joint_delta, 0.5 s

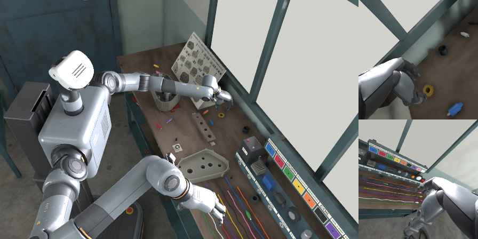R joints 51 101 -21 125 92 -79 46, 517 -299 450, 0 0 -100, 100 0 0, 96, tips 17 -13 122, 29 106 123, 6 107 125, -18 107 121. L joints 24 52 -19 73 39 -54 30, 652 508 70, 0 0 -100, -95 -32 0, 45, tips 17 -16 124, 26 -78 124, 6 -77 125, -13 -40 66. Torso joints 687. Base. Camera 451 -707 1303, -2 66 -75, 99 9 5

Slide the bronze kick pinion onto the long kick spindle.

R500501500500501501500500 L504462480430481564489499t500499500i500501500r500500500 B500500500
